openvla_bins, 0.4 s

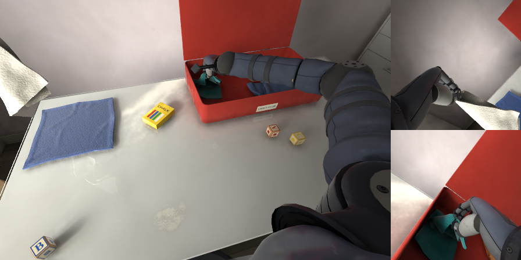R 52 -235 807, -8 36 93, -22 -92 33, 2, tips 17 42 122, 22 60 125, 4 59 125, -13 54 122, -27 56 109. L -434 -252 315, -20 24 95, -1 97 -25, 0, tips 13 -37 125, 17 -50 125, 4 -49 127, -13 -47 122, -28 -49 110. Base. Head -28 50. Camera 547, 0 -64 -77

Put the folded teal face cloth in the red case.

131 143 130 124 128 128 0 128 128 128 128 128 128 128 128 128 128 128 128 128 128 128 128 128 128 128 128 128 0 128 128 128 128 128 128 128 128 128 128 128 128 128 128 128 128 128 128 128 128
